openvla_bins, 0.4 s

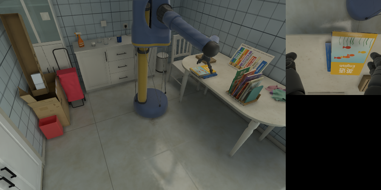R 711 -311 1748, 15 71 69, -34 -62 71, 152, tips 0 -115 160, 15 114 162, -15 114 163. Base. Camera 1754, 1 -77 -64

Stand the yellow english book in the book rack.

117 91 167 119 113 145 255 128 128 128 128 128 128 128 128 128 128 128 128
